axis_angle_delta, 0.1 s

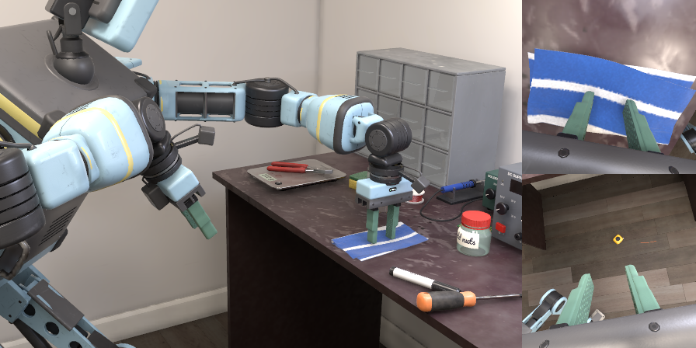R 417 -86 899, 34 37 -87, 74 -68 0, 41. L 674 264 767, -1 0 -100, -70 -72 1, 38. Camera 799 -1034 1327, -27 91 -32, 96 28 0

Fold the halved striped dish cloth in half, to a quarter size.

right position: 0.0 0.0 0.0
left position: 0.0 0.0 -0.5; rotation: 0.15 -0.89 0.42 0.1
